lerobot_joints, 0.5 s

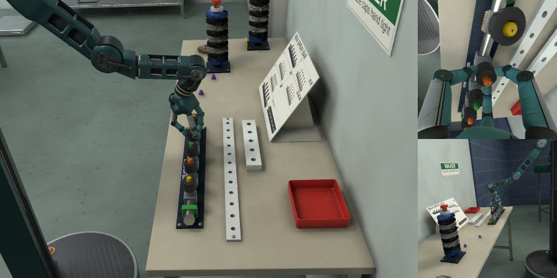R joints 16 36 47 10 -108 22, 530 -118 105, 17 -13 -98, 78 -58 21, 32, tips 0 -28 151, 20 11 152, -20 12 152. Torso joints 839. Base. Camera 143 -1209 895, 31 75 -58, 92 -40 -3
{"j1.pos": 15.5, "j2.pos": 35.6, "j3.pos": 46.6, "j4.pos": 10.0, "j5.pos": -108.0, "j6.pos": 22.3, "grip.pos": 22, "thumb_x.pos": 0.0, "thumb_y.pos": -27.6, "thumb_z.pos": 151.3, "index_x.pos": 19.8, "index_y.pos": 11.4, "index_z.pos": 151.9, "middle_x.pos": -20.0, "middle_y.pos": 11.6, "middle_z.pos": 151.8, "t1.pos": 838.7, "forward.pos": 0.0, "left.pos": 0.0, "turn_left.pos": 0.0}

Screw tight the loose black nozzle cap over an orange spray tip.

{"j1.pos": 15.8, "j2.pos": 34.8, "j3.pos": 48.3, "j4.pos": 11.9, "j5.pos": -107.9, "j6.pos": 26.5, "grip.pos": 12, "thumb_x.pos": 0.0, "thumb_y.pos": -14.2, "thumb_z.pos": 145.8, "index_x.pos": -3.2, "index_y.pos": 3.4, "index_z.pos": 140.0, "middle_x.pos": 3.0, "middle_y.pos": 3.6, "middle_z.pos": 140.3, "t1.pos": 838.9, "forward.pos": 0.1, "left.pos": 0.0, "turn_left.pos": 0.0}
